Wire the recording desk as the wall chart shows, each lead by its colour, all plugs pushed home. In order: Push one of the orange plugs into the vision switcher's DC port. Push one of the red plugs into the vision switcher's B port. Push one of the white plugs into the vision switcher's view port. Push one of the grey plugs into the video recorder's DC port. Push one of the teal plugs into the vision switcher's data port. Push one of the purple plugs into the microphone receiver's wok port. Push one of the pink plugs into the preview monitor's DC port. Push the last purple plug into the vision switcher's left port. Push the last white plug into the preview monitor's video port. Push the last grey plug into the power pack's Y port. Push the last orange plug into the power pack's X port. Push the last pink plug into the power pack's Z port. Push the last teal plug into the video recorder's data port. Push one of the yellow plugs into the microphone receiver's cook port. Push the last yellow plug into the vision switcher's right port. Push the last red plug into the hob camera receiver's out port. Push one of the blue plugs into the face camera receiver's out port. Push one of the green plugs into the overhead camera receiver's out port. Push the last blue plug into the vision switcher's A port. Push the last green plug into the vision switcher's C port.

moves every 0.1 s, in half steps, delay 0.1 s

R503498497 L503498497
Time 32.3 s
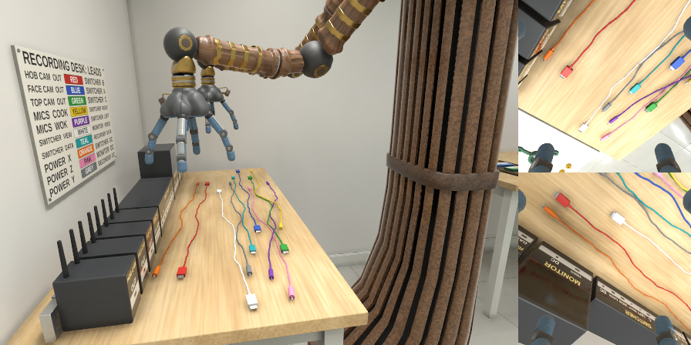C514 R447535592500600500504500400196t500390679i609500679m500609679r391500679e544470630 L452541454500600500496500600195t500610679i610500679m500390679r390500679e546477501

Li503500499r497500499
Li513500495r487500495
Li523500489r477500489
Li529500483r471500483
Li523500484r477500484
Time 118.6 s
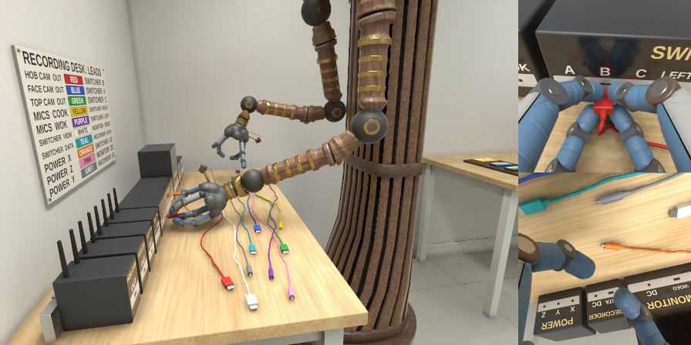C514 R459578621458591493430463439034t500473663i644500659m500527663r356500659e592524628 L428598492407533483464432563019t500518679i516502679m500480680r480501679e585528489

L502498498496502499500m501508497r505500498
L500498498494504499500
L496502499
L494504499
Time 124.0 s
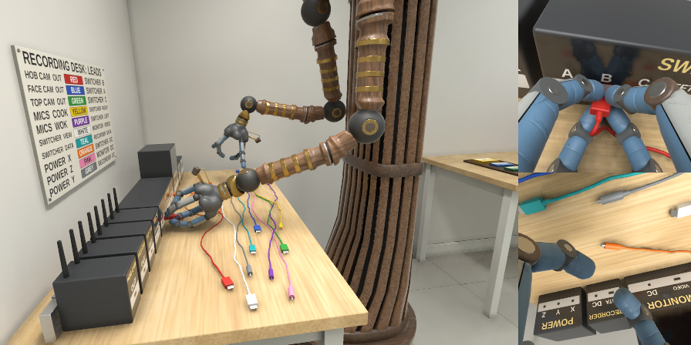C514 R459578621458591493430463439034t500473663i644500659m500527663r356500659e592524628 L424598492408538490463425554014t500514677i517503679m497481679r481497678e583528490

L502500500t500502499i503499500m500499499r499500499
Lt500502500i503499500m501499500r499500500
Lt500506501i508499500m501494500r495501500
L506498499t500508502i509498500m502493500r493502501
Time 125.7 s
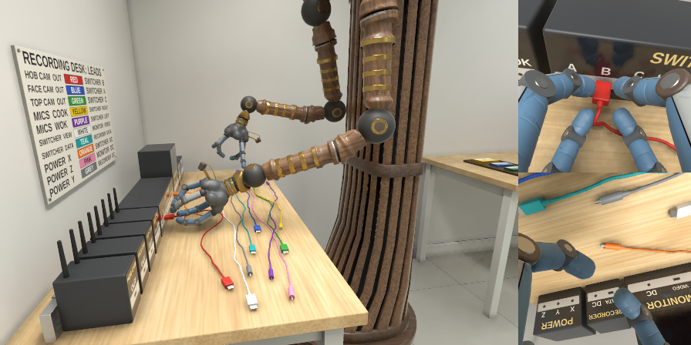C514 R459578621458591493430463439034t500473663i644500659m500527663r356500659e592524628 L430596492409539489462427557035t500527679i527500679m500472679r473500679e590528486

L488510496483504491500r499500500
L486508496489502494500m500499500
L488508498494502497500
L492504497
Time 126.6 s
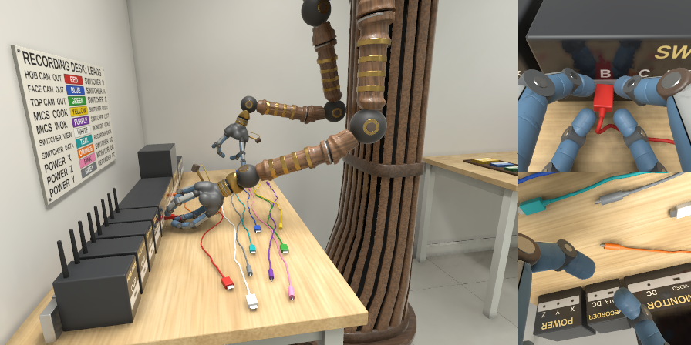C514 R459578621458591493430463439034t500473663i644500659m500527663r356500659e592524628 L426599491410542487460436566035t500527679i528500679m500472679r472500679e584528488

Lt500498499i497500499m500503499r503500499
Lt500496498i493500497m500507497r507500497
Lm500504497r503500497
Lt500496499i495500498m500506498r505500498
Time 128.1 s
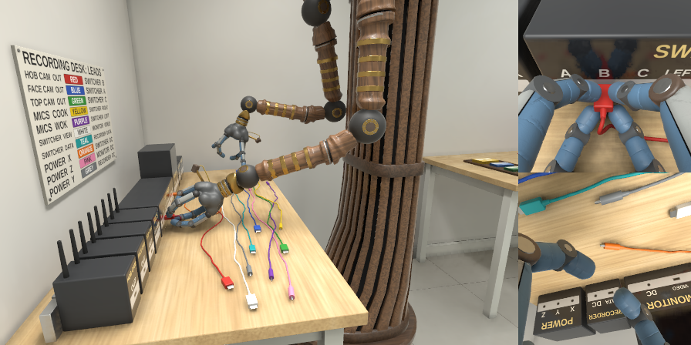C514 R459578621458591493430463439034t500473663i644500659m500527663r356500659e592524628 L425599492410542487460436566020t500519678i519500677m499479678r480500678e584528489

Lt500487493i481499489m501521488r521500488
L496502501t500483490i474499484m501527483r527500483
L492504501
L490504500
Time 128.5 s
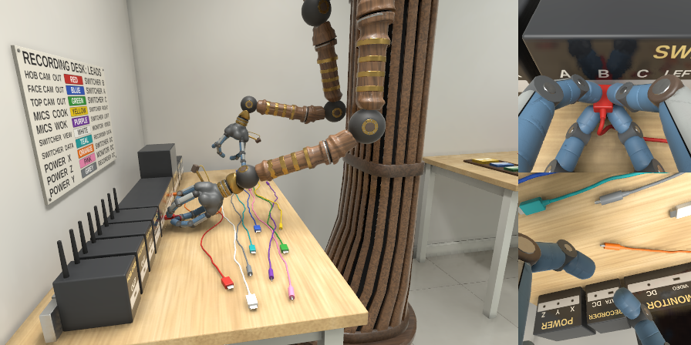C514 R459578621458590493430463439034t500473663i644500659m500527663r356500659e592524628 L425599492410542487460436566016t500517677i518500677m498481677r482499677e583528489

L488506500m504524484
L486506498m505524485
L484506498m503525484
hold
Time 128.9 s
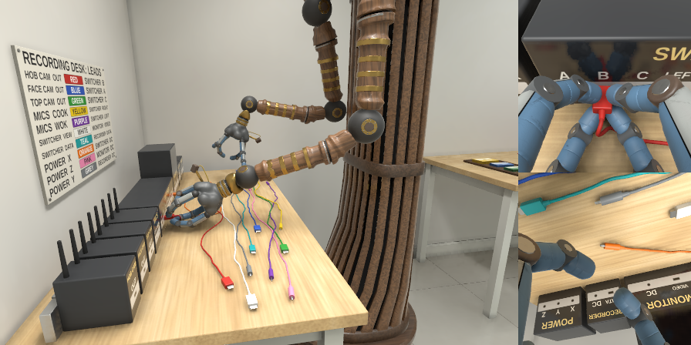C514 R459577621458590493430463439034t500473663i644500659m500527663r356500659e592524628 L425599492410542487461436566014t500516676i518500677m497482677r482498677e582528490

hold
hold
L496502499t500489494i480501489m504519489r519502489
L506500501t500492496i484501492m504515492r516502492
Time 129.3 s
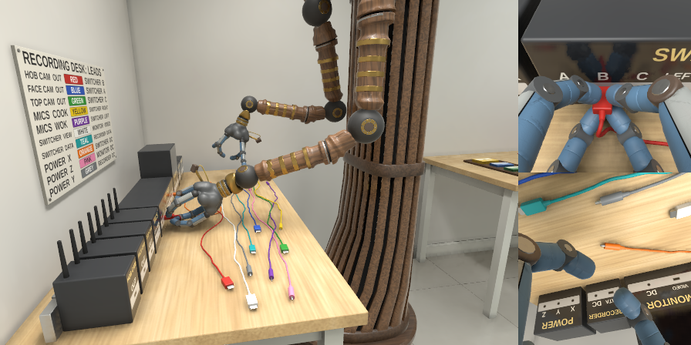C514 R459578621458590493430463439034t500473663i644500659m500527663r356500659e592524628 L425599492410542487461436566014t500516676i517500677m496483677r482498677e583528490

L508500501t500494496i487500493m504512493r513502493
Lt500495497i491500495m503509495r509501495
Lt500498499i497499498m501503498r503500498
L502498500t500499500i500499500m500499500r500499500
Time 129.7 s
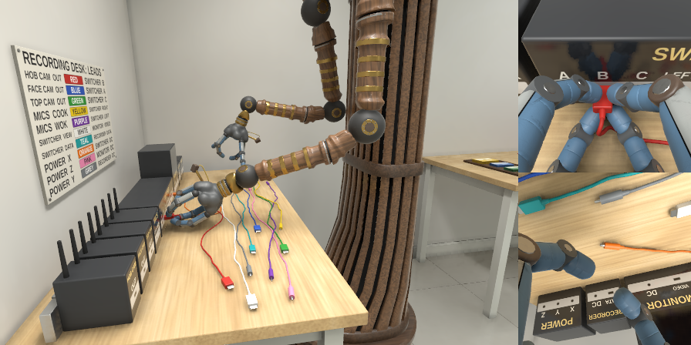C514 R458578621458591493430463439034t500473663i644500659m500527663r356500659e592524628 L425599492410542487460436566015t500517677i518501677m496482677r482499677e583528489

Lt500501500i501499500r499500500
Lt500502499i502499500m500499499r499500499
Lt500503499i503500500m500498499r498501499
Lt500503500i504499500m500497500r497500500
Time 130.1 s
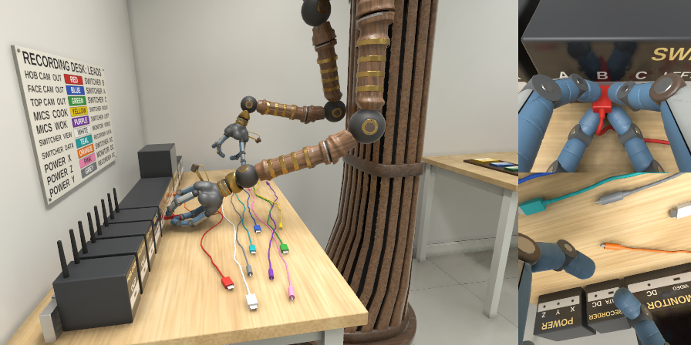C514 R459578621458591493430463439034t500473663i644500659m500527663r356500659e592524628 L425599492410542487460436566019t500519676i520500677m496480677r480498677e583528489

L506498499m501497500r497500500
L508494501t500502500
L514492502t500503501i503500501m502497501r497501501
L518488501t500504501m503497501
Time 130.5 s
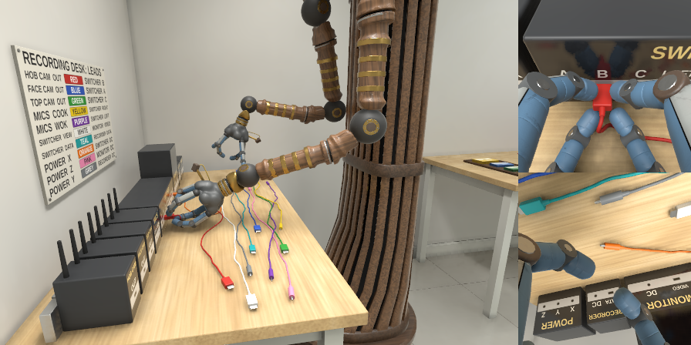C514 R459578621458591493430463439034t500473663i644500659m500527663r356500659e592524628 L426598492410542487460436566026t500522676i523500677m496477677r477498677e584528488

L524484502t500503502m503498501
L526482504t500502502i502500501m502498501r498501501
L518488503t500502501
hold
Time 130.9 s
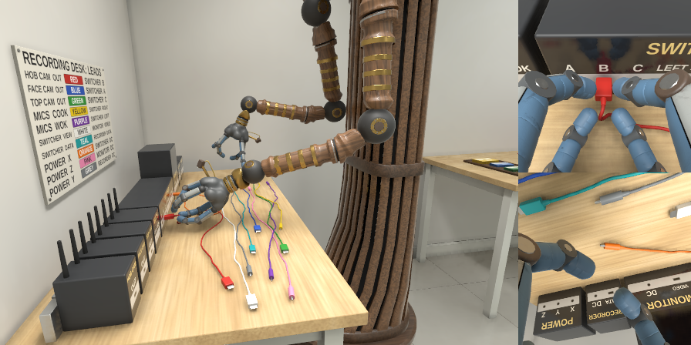C514 R459578621458591493430463439034t500473663i644500659m500527663r356500659e592524628 L431595493410543487460436566032t500526679i525500678m500474678r474500678e589528485

hold
hold
L516488500501500496500
L532476503501498492500
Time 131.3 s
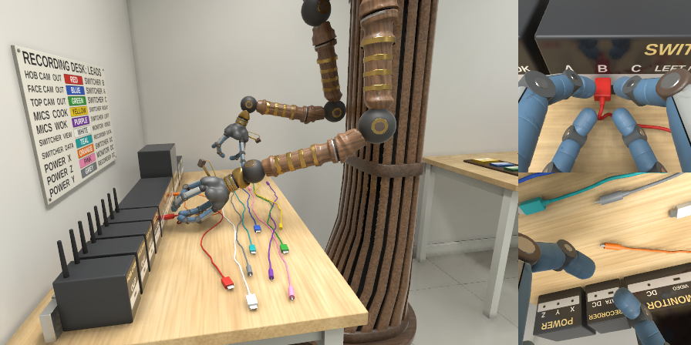C514 R459578621458591493430463439034t500473663i644500659m500527663r356500659e592524628 L431595493411543487460436566033t500527679i526500678m500474678r474500679e590528485

L548464505502500488500e534490448
L557454509502500484500e535484428
L561450509503500482500e528482421
L561450509503500482500e518478418
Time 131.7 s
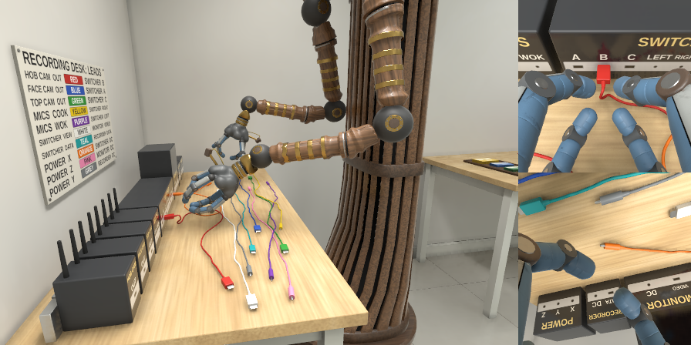C514 R459578621458590493430463439034t500473663i644500659m500527663r356500659e592524628 L444585495416553487452440565034t500527679i526500678m500474678r474500679e598524470

L549454507502500486500e507478424
L534460503501500492500e499480441
L518476503e497488465
L508490501
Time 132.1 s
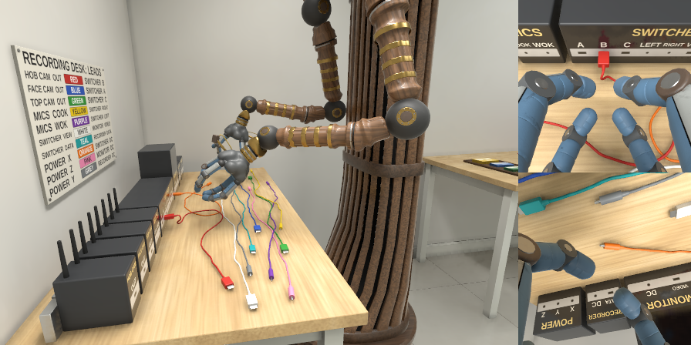C514 R459578621458591493430463439034t500473663i644500659m500527663r356500659e592524628 L452578496420559488448443564034t500527679i526500678m500474678r474500679e599521458

hold
hold
hold
Rt500495504i500500499m500505504r501500500
Rt500474515i490500507m500523513r511500508
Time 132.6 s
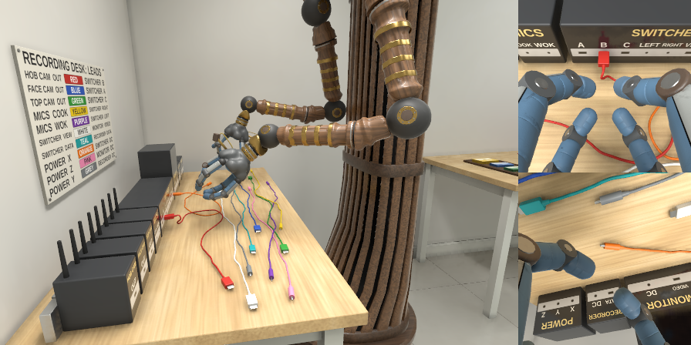C514 R459578621458591493430463439034t500473663i644500660m500527663r356500659e592524628 L452578496420559488448443564034t500527679i526500678m500474678r474500679e599520456

Rt500447519i478500514m500555519r521500514
Rt500432511i478500513m500572511r527500514
Rt500445500i481500509r521500509
Rt500469496i487500505m500533496r512500505
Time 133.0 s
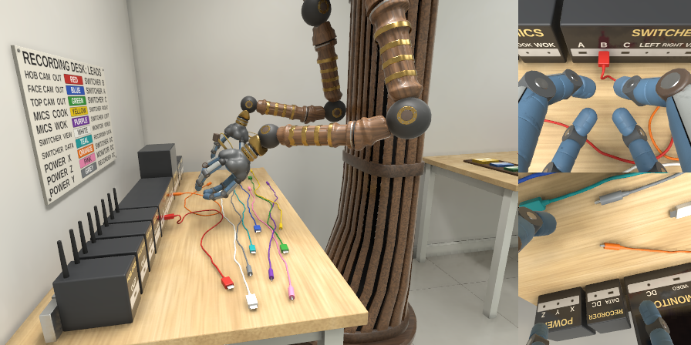C514 R459578621458591493430463439175t500402682i618500676m500597682r386500677e592524628 L452578496420559488448443564034t500527679i526500678m500474678r474500679e599520456

Rt500488497
Rr502500501
hold
Lt500505502i509500503m500494502r492500503
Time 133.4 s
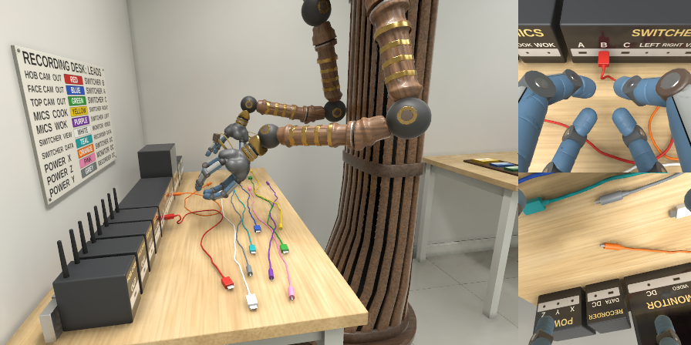C514 R459578621458591493430463439196t500390679i610500679m500610679r390500679e592524628 L452578496420559488448443564034t500527679i526500678m500474678r474500679e599520456

Lt500527507i541500509m500473507r460500509
Lt500552507i584500500m500444507r416500500
L502498500t500566500i601500480m500432500r398500480
Lt500552494m500442493r426500475
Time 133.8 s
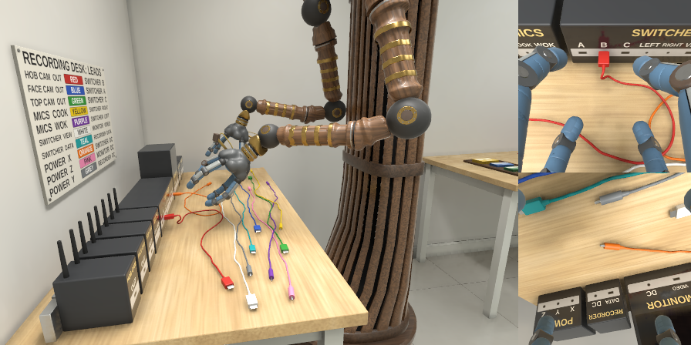C514 R459578621458591493430463439196t500390679i610500679m500610679r390500679e592524628 L452578496420559488448443564111t500566687i585500687m500436687r415500687e599520456

Lt500532493r466500481
Li516500489r488500491
Lt500506498i510500492r492500493
Lt500502499
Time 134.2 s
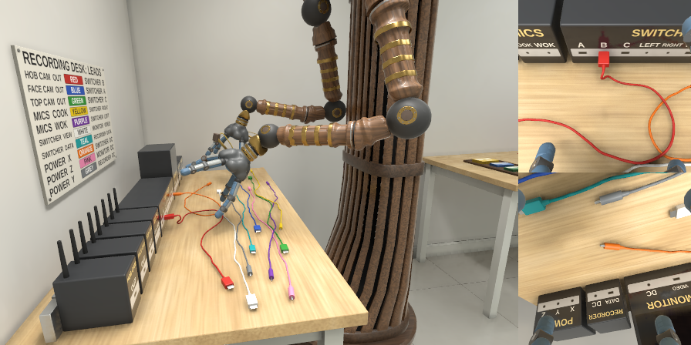C514 R459578621458591493430463439196t500390679i610500679m500610679r390500679e592524628 L452578496420559488448443564195t500609680i641500662m500391679r364500666e599520456

R500502502504500501500t500506500i494500500m500495500r505500500 L503496494502496500500t500488500m500505500r492500493
R499506508514498504500t500511500i489500500m500489500r511500500 L507490483508490501500t500486500m500511500r492500493e496494483
R496510512521496507500t500512500i489500500m500489500r511500500 L508484471514482502500m500512500e495490469
R492512511529494510500t500509500i489500499m500490499r510500499 L512478461518476505500t500494499m500511499e499488469
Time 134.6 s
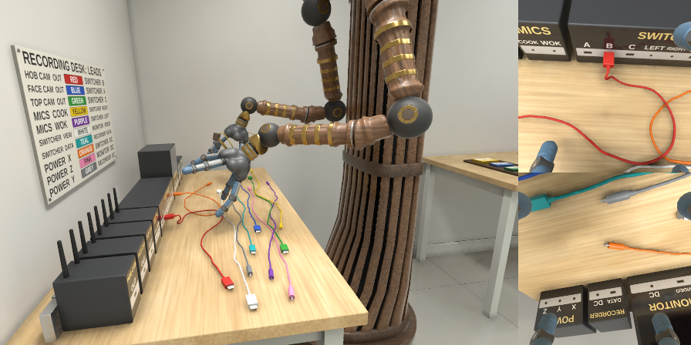C514 R458579623456590501432467435180t500401679i600500679m500600680r401500680e593524629 L453576492421559486444439556177t500597679i646500657m500401679r358500661e599519453

R490508511532492513500t500506500i489500500m500490500r510500500 L513476455521470505500t500495500m500511500e510492487
R489502508534490515500t500505500i489500500m500490500r511500500 L513478453521470505500t500496500m500511500
R489498506534488515500t500505500i488500500m500489500r511500500 L513478455519470505500t500494500m500512500
R488494500532486517500t500507500i489500500m500489500r511500500 L511480455519468505500t500493500m500512500
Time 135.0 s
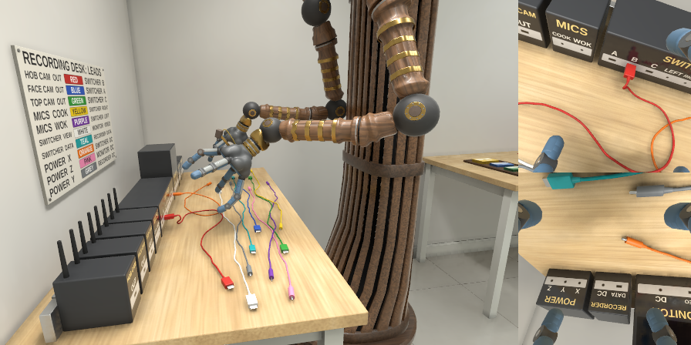C514 R455580625448584516439477424162t500408679i588500679m500589679r412500679e594523630 L455572483422559479437431535160t500592679i646500657m500413679r357500661e602518451

R485490494530484519500t500508500i488500500m500489500r511500500 L509480457519468507500t500492500m500512500
R485486490530482519500t500508500i488500500m500489500r511500500 L507484456519468505500t500492500m500512500
R487482482528482518500t500508500i488500500m500489500r511500500 L507484456519468505500t500492500m500512500
R487480478526480518500t500509500i488500500m500489500r511500500 L507484455519468505500t500492500m500512500
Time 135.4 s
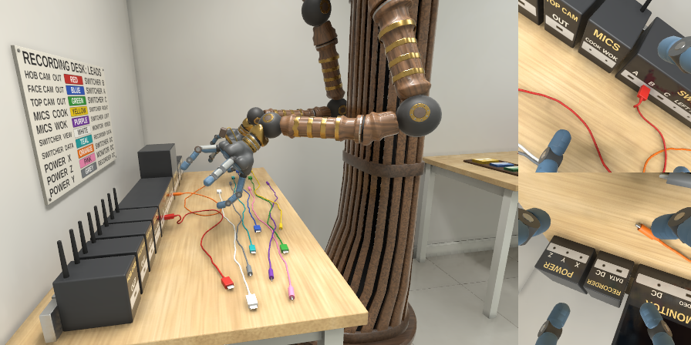C514 R451577624435571527452488413139t500417679i573500679m500575679r425500679e597522633 L457568473426560470435425508135t500582679i646500657m500427679r357500661e605519456

R490480472526478518500t500509500i488500500m500488500r512500500 L505486456519468505500t500492500m500512500
R491478468526478518500t500509500i488500500m500488500r512500500 L505490456520468503500t500492500m500512500
R493478463523478520500t500510500i488500500m500488500r512500500 L504492458518468503500t500491500m500512500
R494478457521476519500t500512500i488500500m500488500r512500500 L507492456518468503500t500489500m500512500e494514542
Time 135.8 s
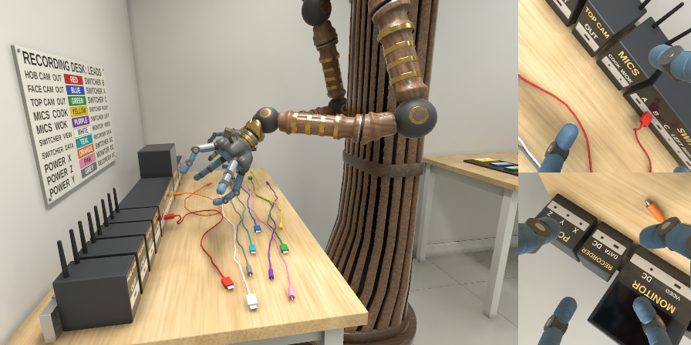C514 R448572617422557527467501406113t500429679i559500679m500562679r439500679e599521635 L458566463433563462439423481110t500571679i646500657m500442679r357500661e606521462

R497478453522474517500t500512500i488500500m500487500r513500500 L506494458518468503500t500488500m500512498
R501478450520474517500t500512500i488500500m500487500r513500500 L506496460518468503500t500488500m500512493
R504478444520472517500t500512500i487500500m500487500r513500500 L506498460518468503500t500487500m500512490
R507480440520472517500t500513500i487500500m500487500r513500500 L508500459520468503500t500487500m500511487
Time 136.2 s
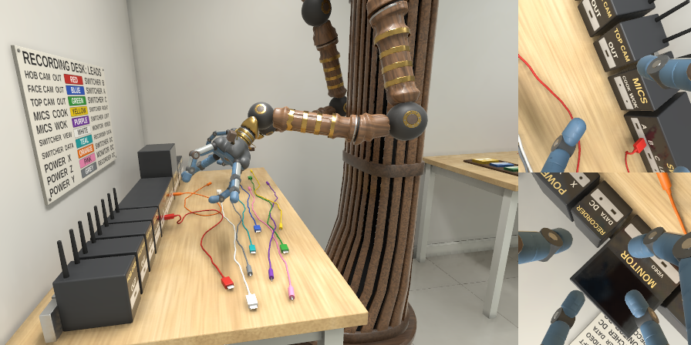C514 R447567606411542519485513402083t500444679i545500679m500546679r454500679e601520638 L459565453441568456448427456080t500556679i646500657m500457674r357500661e604523470

R511482439518472517500t500513500i487500500m500487500r513500500 L508500461520468503500t500487494m500512490
R515484438518470517500t500513499i494500499m500488499r512500499 L510502461518468503500t500488489m500511495
R520486434518470515500t500513499i494500499m500493499r507500499 L509504465518468503500t500489486m500509498
R524488433518470515500t500512500m500496500r504500500 L509506465518466501500t500489489m500505499
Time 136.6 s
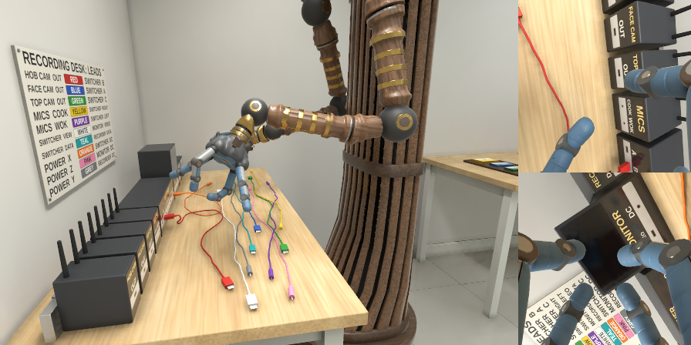C514 R449563592405530504504527404051t500461679i532500679m500532679r469500679e602518641 L461566445450573454463434435048t500539671i646500657m500471664r357500661e600525475

R528490433516468515500t500501500i495500499m500496499r504500499e498492528 L509506467518466501500t500490494
R532492432516468515500t500500501i499500500m500499500r501500500 L511508467518468503500t500493498
R537496431516468513500t500501500i501500501 L513508468520468503500t500495500
R543498432516468513500t500505499i497500499m500496498r504500498 L513508468520468501500t500505503m500502499
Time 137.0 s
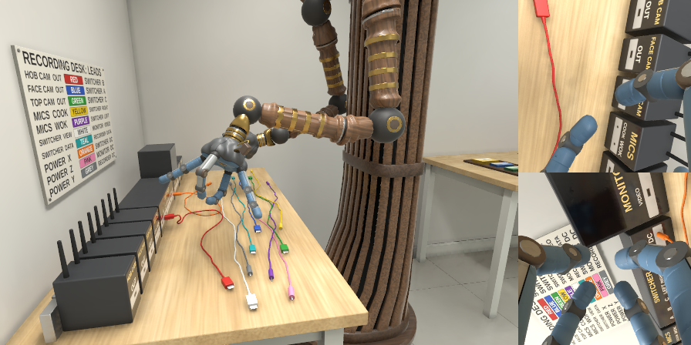C514 R455561576403521485522541411043t500466679i528500678m500528679r472500679e602517646 L463568437460579454483444419034t500528663i646500657m500474663r357500661e594527481

R547500432516468513500t500502499i500500501m499500500r499500500 L515512470518468501500t500506502i497500503m500505497r500500499
R550504435514466512500t500501500i498500500m500499500r501500500 L514514472518468501500t500503499i500501500m501500500r497500497
R554506435515466510500t500503499i495500498m500495498r504500498 L514512472518466503500t500494498m500499501
R558510438517468511500t500499500i500500499m500501500r499500500 L514514474518466503500t500494497i500500499m500501500r495500496
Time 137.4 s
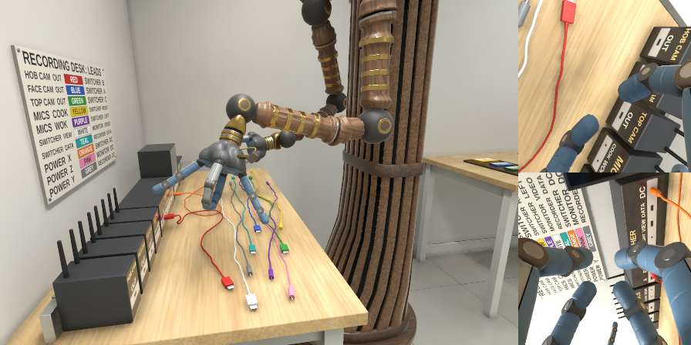C514 R465561560408515464538554425038t500470678i528500679m500527678r473500678e600515653 L466571430470586457505457410035t500531664i645500658m500477661r360500662e588528485

R562512440517468511500t500501501i502500501m500502501r498500501 L516514474518468501500t500498500i501500499m500499501r495500495
R567514445517466511500t500500501m500504502 L516514472518468501500t500499500i501500499m500500501r496500496
R562514453515470508500i502500501 L516516474518466501500t500499501i501500499m500498501
R547512467511476506500 L516516474516466502500t500498500
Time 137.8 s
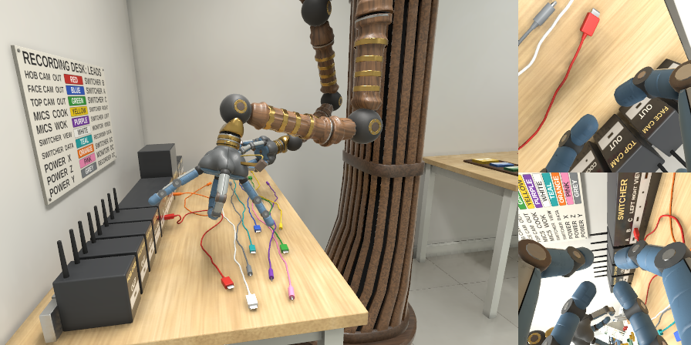C514 R479564547418515445550566444038t500471679i528500679m500528679r472500679e595513661 L470575425479591463529470409031t500527663i646500657m500476663r355500658e581528488

R529508480505484505500 L516518474516468502500
R513504492 L516518474516468502500
L516518472516466500500
R502498500 L518518472514466500500
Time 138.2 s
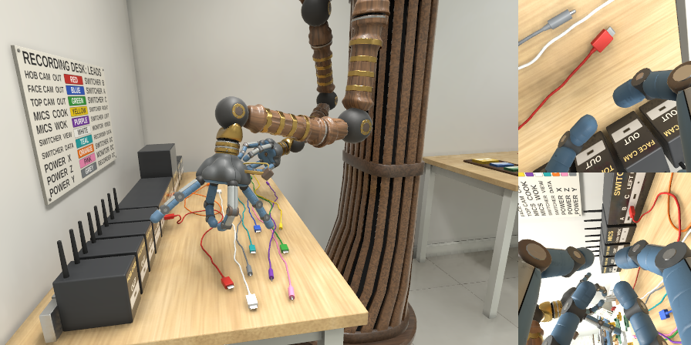C514 R484566542423515438553569451038t500471679i528500679m500528679r472500679e591513665 L473580419486595471552482416031t500525663i646500657m500475663r354500658e573528490

L518516472514466502500
L519518470514466502500
L517518468514464502500
L517518468512464502500
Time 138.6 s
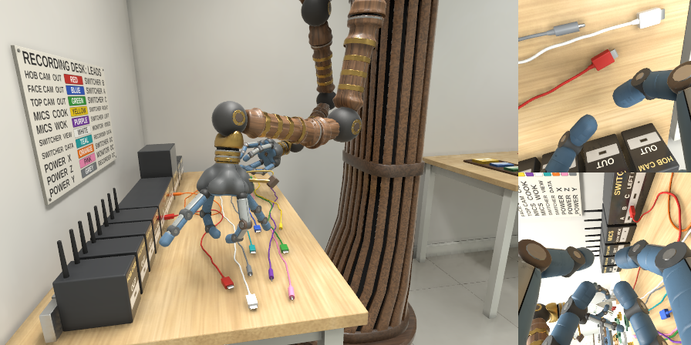C514 R485566542423515438553569451038t500471679i529500679m500528679r472500679e591512665 L477584413492597479572491432031t500525663i646500657m500475663r354500657e565527491

L519518468512464502500
L521518467510466501500e453490501
L521516465510466500500e449488501
L521516465510464500500
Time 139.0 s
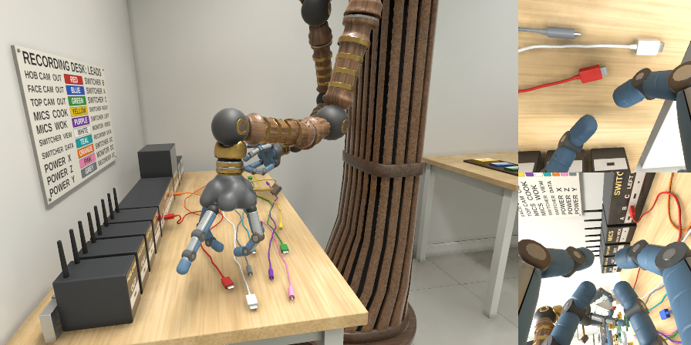C514 R485566542423515438553569451038t500471679i529500679m500528679r472500679e591513665 L481589405496599487590498456031t500525663i646500657m500475663r354500657e554524491

L522516459508464501500
L523516457508464501500
L525516457508464499500
L527514457506462499500
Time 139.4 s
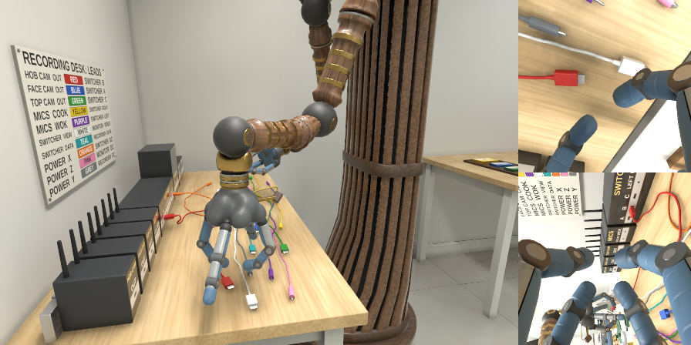C514 R485566542423515438553569451038t500471679i529500679m500528679r472500679e591513665 L486593395498600494598501483031t500525663i646500657m500475663r354500657e544521487

L527512455506462499500
L529510454506464499500
L527508457504468501500
L521506469502476500500
